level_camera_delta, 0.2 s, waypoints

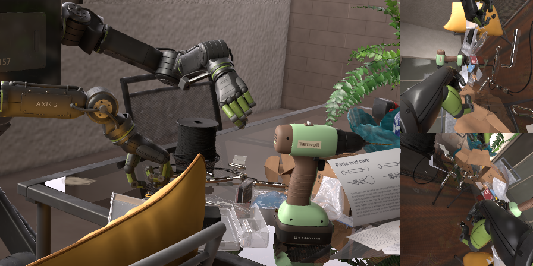R -77 469 1360, 5 100 1, 96 -5 28, 4, tips 18 33 106, 18 61 108, 6 43 73, -10 39 64, -21 39 58. L 133 363 1544, 59 80 -14, 16 6 99, 13, tips 17 -27 106, 17 -67 107, 7 -43 74, -10 -40 66, -21 -40 59. Camera 481, 2 24 97, 100 -7 0

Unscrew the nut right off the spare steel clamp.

R499500500501537499500t500500500i500499500m500500500r500501502l500500501 L500500500500500500501t500501500i500499500m500500499r500499499l500500499
